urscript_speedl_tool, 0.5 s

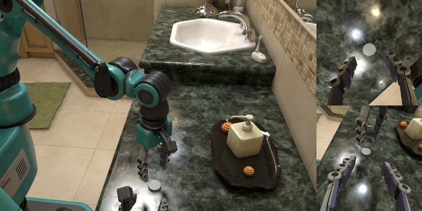R -26 558 404, 18 50 85, 98 0 -20, 60. L -11 578 530, 0 100 0, -74 0 -67, 60. Camera 1409, 0 57 82, 100 0 0

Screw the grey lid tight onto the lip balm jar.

speedl(in_tool([0.000, 0.000, 0.000, 0.00, 0.00, 0.00]), a=5) # right
rq_move(123) # right
speedl(in_tool([0.003, 0.002, 0.073, 0.00, 0.00, 0.00]), a=5) # left
rq_move(146) # left
